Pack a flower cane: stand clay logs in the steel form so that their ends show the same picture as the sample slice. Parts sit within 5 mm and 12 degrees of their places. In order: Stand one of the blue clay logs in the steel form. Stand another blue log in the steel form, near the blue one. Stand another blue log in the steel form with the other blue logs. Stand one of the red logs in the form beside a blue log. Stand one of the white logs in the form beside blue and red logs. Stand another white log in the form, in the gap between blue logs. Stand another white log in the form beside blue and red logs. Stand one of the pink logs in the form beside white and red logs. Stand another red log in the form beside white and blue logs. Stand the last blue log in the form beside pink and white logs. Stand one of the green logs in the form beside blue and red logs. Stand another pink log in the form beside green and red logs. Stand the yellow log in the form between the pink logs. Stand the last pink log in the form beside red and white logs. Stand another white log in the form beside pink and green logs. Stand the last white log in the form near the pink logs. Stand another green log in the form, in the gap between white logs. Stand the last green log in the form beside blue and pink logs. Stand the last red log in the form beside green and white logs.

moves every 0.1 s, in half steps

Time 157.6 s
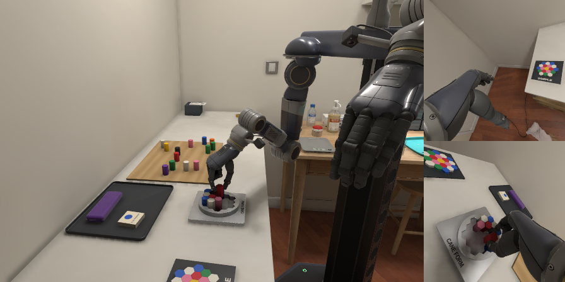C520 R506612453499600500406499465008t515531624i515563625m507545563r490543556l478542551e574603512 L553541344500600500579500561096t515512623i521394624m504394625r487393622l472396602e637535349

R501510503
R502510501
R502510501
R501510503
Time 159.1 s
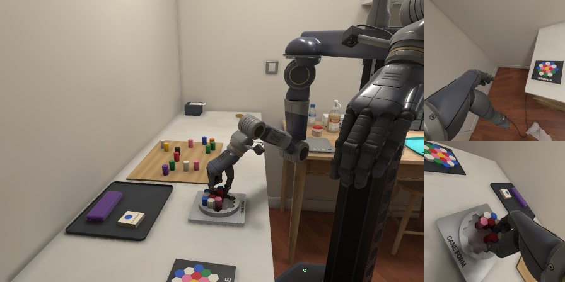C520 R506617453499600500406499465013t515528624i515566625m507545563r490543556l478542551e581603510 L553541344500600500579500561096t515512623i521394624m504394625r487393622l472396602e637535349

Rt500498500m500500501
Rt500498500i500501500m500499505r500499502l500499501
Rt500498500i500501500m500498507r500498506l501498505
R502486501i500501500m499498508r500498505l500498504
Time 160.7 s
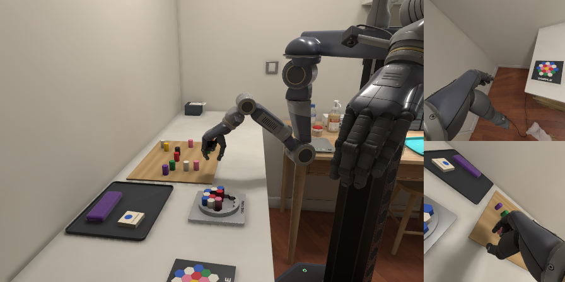C520 R501605499499600500402499517016t515525624i515569625m506544574r490540566l479539559e586603506 L553541344500600500579500561096t515512623i521394624m504394625r487393622l472396602e637535349

R492500593500534500500
R490500592501536498500
R491500590501536498500
R492498588500534500500
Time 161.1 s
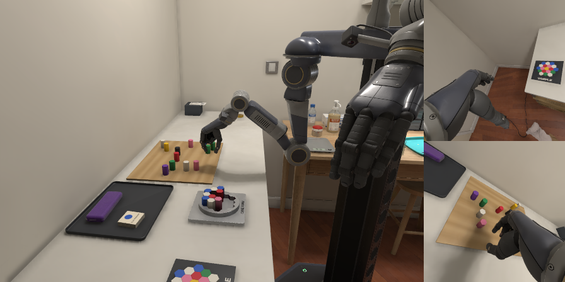C520 R499605519500600500410500543016t515525624i515569625m506544574r490540566l479539559e582603507 L553541344500600500579500561096t515512623i521394624m504394625r487393622l472396602e637535349

R492498588500534500500
R491500590502534501500e474498528
R491500590502534501500
R493500591500534500500
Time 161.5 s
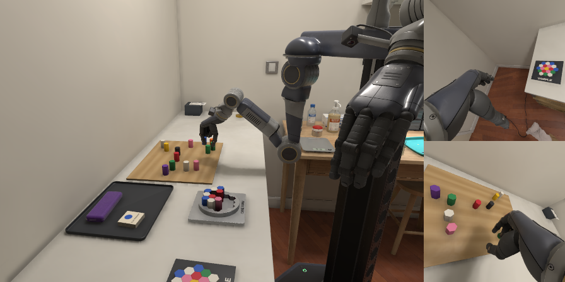C520 R496605539500600500424500565016t515525624i515569625m506544574r490540566l479539559e577603512 L553541344500600500579500561096t515512623i521394624m504394625r487393622l472396602e637535349

R490498592500534500500
R490498594500534500500
R491500597500534500500
R492500600502534501500
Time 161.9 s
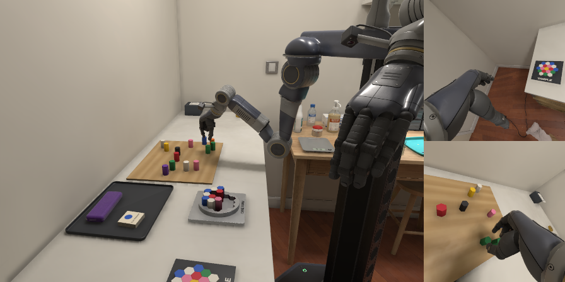C520 R494605560500600499444500583016t515525624i515569625m506544574r490540566l479539559e569602521 L553541344500600500579500561096t515512623i521394624m504394625r487393622l472396602e637535349

R492498600502534501500
R491498597500532500500e468480548
R490498594500528500500e470478550
R493502584503524499500
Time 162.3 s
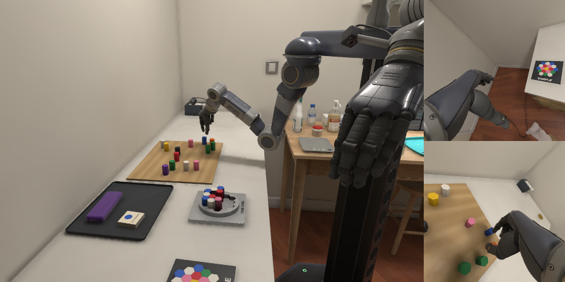C520 R491605581500600499464501593016t515525624i515569625m506544574r490540566l479539559e562597531 L553541344500600500579500561096t515512623i521394624m504394625r487393622l472396602e637535349

R494508568502518501500
R497516544502512501500
R500522522
R501518506
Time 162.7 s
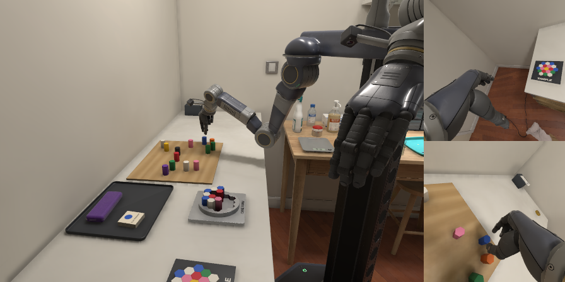C520 R490609589500600500471500596016t515525624i515569625m506544574r490540566l479539559e560596534 L553541344500600500579500561096t515512623i521394624m504394625r487393622l472396602e637535349

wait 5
R503498499
hold
R503498499
hold
hold
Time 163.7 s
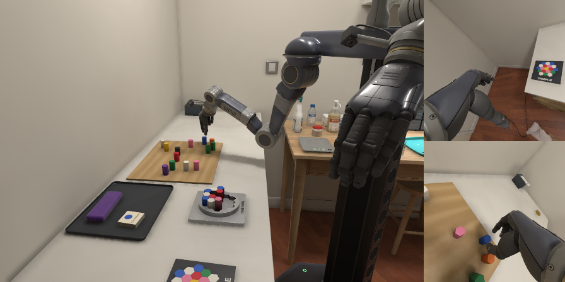C520 R491609589500600500471500596016t515525624i515569625m506544574r490540566l479539559e560596534 L553541344500600500579500561096t515512623i521394624m504394625r487393622l472396602e637535349

R503510502500502500500t500498500i500502500
R502524504
R501530503500502500500
R502530501
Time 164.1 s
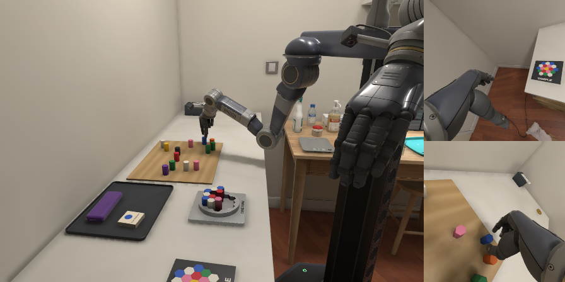C520 R491613589500600500472500596019t515524624i515570625m506544574r490540566l479539559e561597532 L553541344500600500579500561096t515512623i521394624m504394625r487393622l472396602e637535349

R502524501
R502518501
R503510499
hold
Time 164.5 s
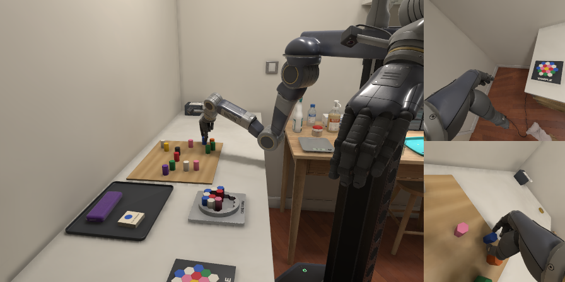C520 R491618589500600500472500596019t515523624i515570625m506544574r490540566l479539559e562598531 L553541344500600500579500561096t515512623i521394624m504394625r487393622l472396602e637535349

hold
R502498501
Rt500503500i499497500
Rt500504500i499496500
Ri500496500
Rt500503500i500495500
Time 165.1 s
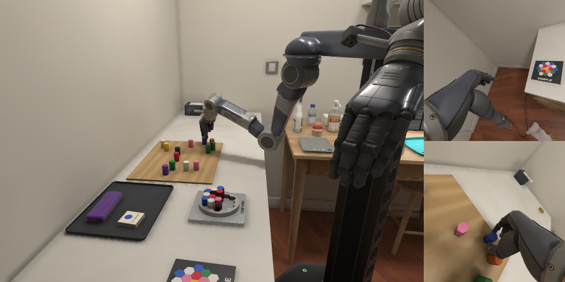C520 R491618589500600500472500596014t515527624i515567625m506544574r490540566l479539559e562598531 L553541344500600500579500561096t515512623i521394624m504394625r487393622l472396602e637535349

Rt500503500i500495500
Ri500495500
Rt500503500i501495500
Rt500501500i500498499
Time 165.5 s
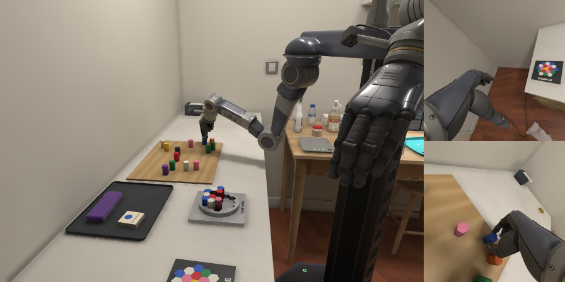C520 R491618590500600500472500596010t515528624i515563626m506544574r490540566l479539559e562598531 L553541344500600500579500561096t515512623i521394624m504394625r487393622l472396602e637535349

Rt501505499i501494498m500500499r500500499l500500499
Rt501510498i501491497m500500497r500500497l501500497
R502496501t501511497i502490497
R503480499t501512497i502490497m500500497r500500497l501501497
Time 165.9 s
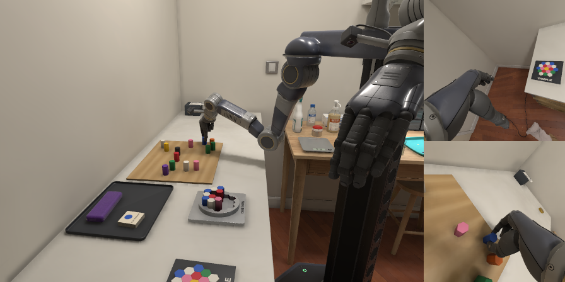C520 R491618590500600500472500596009t515529624i515562625m507544572r490540564l479539557e562598531 L553541344500600500579500561096t515512623i521394624m504394625r487393622l472396602e637535349

R503460499i502489497m500500497r500500497l501501497
R503440499500498500500m500500497e486488524
R504430491500494500500m500500497r500500497l500500498e485486526
R506442458500486500500e497496505
